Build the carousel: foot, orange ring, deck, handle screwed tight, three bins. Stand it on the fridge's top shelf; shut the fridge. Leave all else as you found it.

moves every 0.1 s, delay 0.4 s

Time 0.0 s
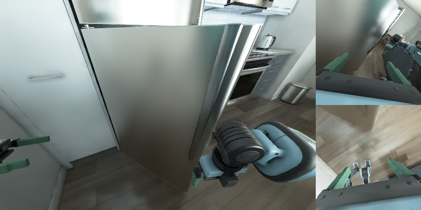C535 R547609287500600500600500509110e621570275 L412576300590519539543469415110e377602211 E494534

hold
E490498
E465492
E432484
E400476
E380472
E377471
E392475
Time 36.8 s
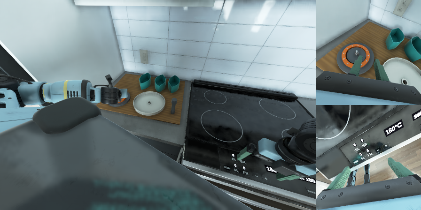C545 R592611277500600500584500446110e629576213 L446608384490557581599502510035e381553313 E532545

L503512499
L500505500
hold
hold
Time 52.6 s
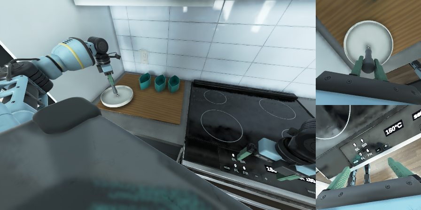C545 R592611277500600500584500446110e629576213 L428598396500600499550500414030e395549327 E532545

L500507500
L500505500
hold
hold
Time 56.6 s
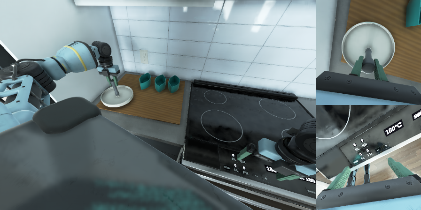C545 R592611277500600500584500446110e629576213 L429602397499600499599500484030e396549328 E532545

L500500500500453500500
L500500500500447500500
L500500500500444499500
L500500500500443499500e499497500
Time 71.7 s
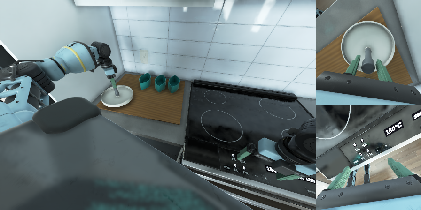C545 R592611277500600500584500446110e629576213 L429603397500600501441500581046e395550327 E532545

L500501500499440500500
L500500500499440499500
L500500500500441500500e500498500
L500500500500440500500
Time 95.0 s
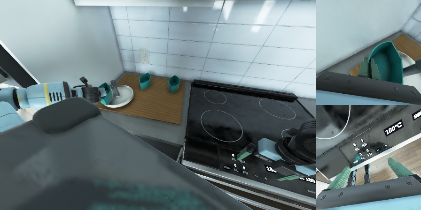C545 R592611277500600500584500446110e629576213 L403612387463557573589501545006e371550298 E532545

hold
L500500500500500500476
hold
hold
hold
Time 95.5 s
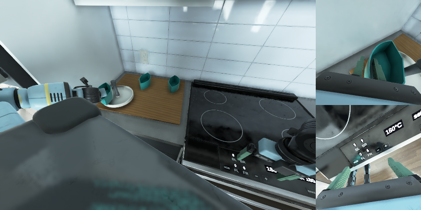C545 R592611277500600500584500446110e629576213 L403613386462557573589502545024e372550299 E532545

hold
hold
L500496501
L500493501
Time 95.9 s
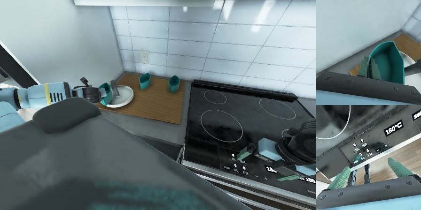C545 R592611277500600500584500446110e629576213 L403613386462557573589502545007e371550299 E532545

L500493503
L500495506500500499500
L500496509
L501497508500500499500
L501499505500500499500
hold
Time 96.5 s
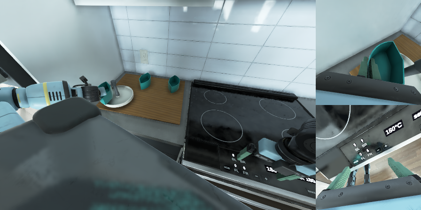C545 R592611277500600500584500446110e629576213 L403611387462557573589502545007e371550298 E532545

hold
hold
L503500499500500499500
L505500499
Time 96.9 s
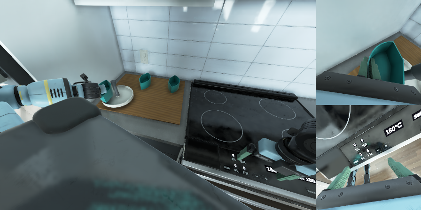C545 R592611277500600500584500446110e629576213 L403610390463558573589501545007e372550300 E532545

L504503499
L501507500
L500509500
L500509500
L499508500
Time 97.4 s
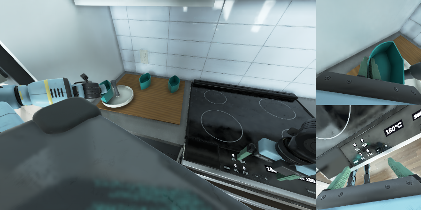C545 R592611277500600500584500446110e629576213 L404610390464558573589500545007e372550300 E532545

L498507499
L497508499
L497507499
L498504498
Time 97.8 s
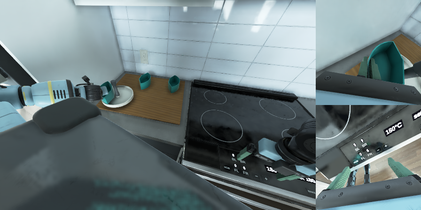C545 R592611277500600500584500446110e629576213 L404613390464558573589500545007e373550301 E532545

hold
hold
L498501498500500501516
hold
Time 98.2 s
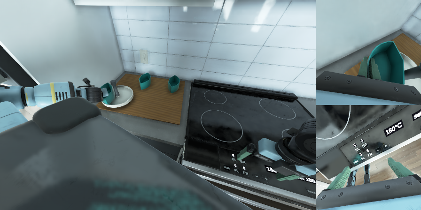C545 R592611277500600500584500446110e629576212 L404616390464558573589499545007e373550302 E532545

hold
hold
hold
hold
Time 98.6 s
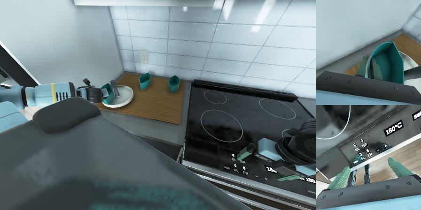C545 R592611277500600500584500446110e629576213 L403617389463557573589499546020e373550302 E532545

hold
L500487500500500500511
L500473500e494500489
L500459500e493501486
L500452500e493499486
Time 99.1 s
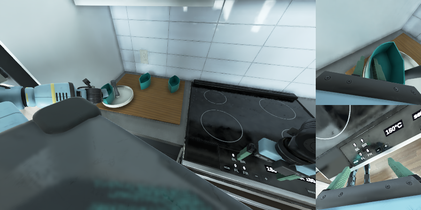C545 R592611277500600500584500446110e629576213 L403616389463557573589500545023e373550302 E532545

L501449500500501500500e496499490
L506453501500502500500e499500496
L521461505500505500500e502500505
L535471510500509500500
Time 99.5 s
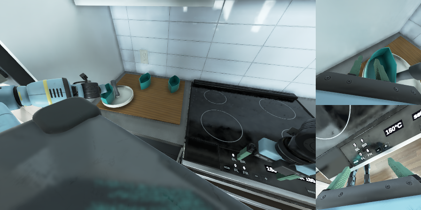C545 R592611278500600500584500446110e629576213 L404606390463557573589500545034e371550298 E532545

L546478513500511500500
L550480513501512500500
L551483512500512501500
L550484512500512500500
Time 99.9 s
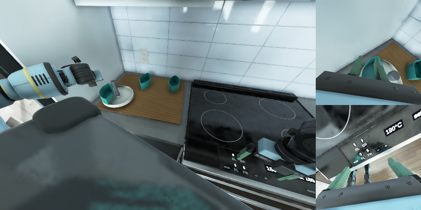C545 R592611278500600500584500446110e629576213 L407587391466558574591499542034e371550297 E532545

L551487513500513500500
L552493513500513500500
L554497513500513500500
L554500513500513500500
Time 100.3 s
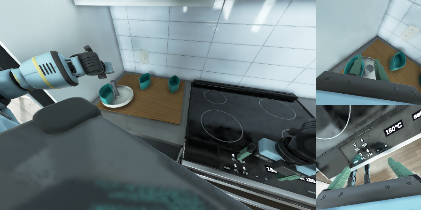C545 R592611277500600500584500446110e629576213 L428578395479558579597500526034e376549307 E532545

L553501513500513500500e525494524
L553500512501513499500
L553499512501513499500
L553501511500514500500
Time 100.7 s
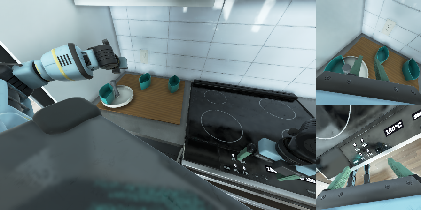C545 R592611277500600500584500446110e629576213 L450574401494558581600500507034e386547319 E532545

L553500512500514500500
L553499512500513500500
L553500512500513500500
L553501511500513500500
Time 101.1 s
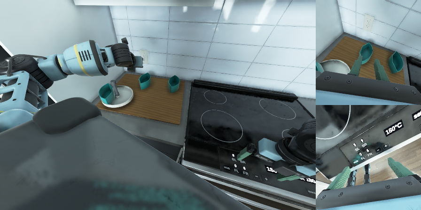C545 R592611277500600500584500446110e629576213 L473574406510557581599500488034e398545329 E532545

L552505511500511500500
L551508511500510499500
L551512511500509499500e540502511
L551513512501508500500e543502509
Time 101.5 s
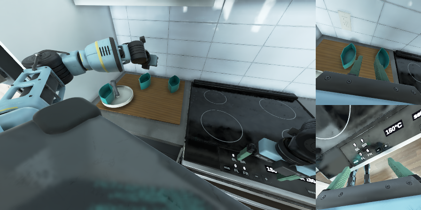C545 R592611277500600500584500446110e629576213 L496574412526558577595500468034e412545337 E532545

L550514511501508500500
L548517510500508500500
L535526508500506500500
L520537505500503500500
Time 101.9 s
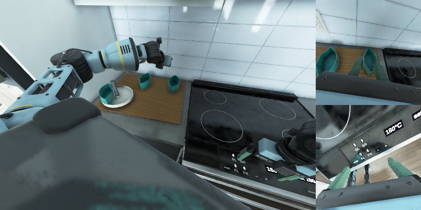C545 R592611277500600500584500446110e629576213 L519577416538558572589499454034e429546343 E532545

L507546503
L501549501
L499544500
L500533500
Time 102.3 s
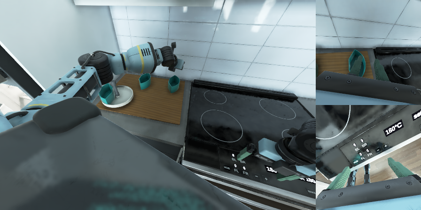C545 R592611277500600500584500446110e629576213 L538585421545558568583500445034e446549345 E532545

L500517500
hold
hold
hold
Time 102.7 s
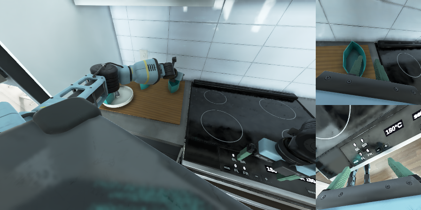C545 R592611277500600500584500446110e629576213 L540604421546558568583500444034e450559344 E532545

L501506504500500500496
L503512507
L504518507
L504521507
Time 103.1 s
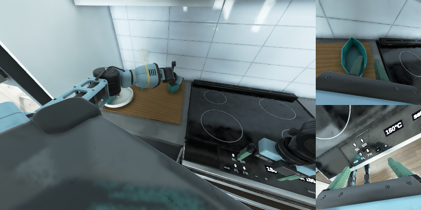C545 R592611277500600500584500446110e629576213 L540609421546557568583500444034e451561344 E532545

L503521505
L502516503
L501509502
hold
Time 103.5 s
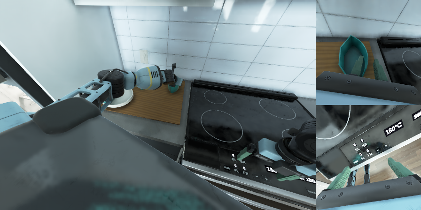C545 R592611277500600500584500446110e629576213 L541614424546557568583500444030e455563343 E532545

hold
hold
L499500500500500500469
hold
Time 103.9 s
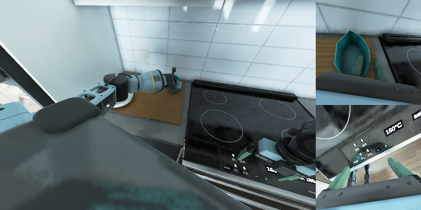C545 R592611277500600500584500446110e629576213 L542620425546557568583500444030e459567342 E532545

hold
hold
hold
hold
hold
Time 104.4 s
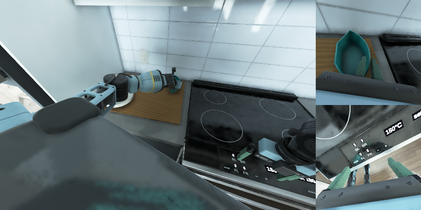C545 R592611277500600500584500446110e629576213 L542620425546557568583500444008e459567342 E532545

hold
L500488500
L499476500
L494465501500497499500
L486465500500493500500
L470471501500486500500
L456480502500479500500e474488502
